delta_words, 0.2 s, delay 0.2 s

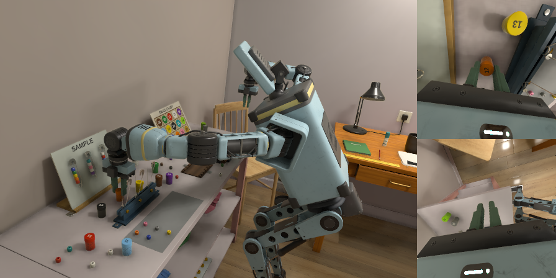R 273 494 1801, 0 100 1, 92 1 -39, 13. L -280 635 979, 0 100 0, 91 0 -41, 29. Base. Camera 677, 3 38 93, 100 -8 0

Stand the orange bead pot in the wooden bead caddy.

R right 0 L up 19 away 2 tipaway 0 close 6 B500500500
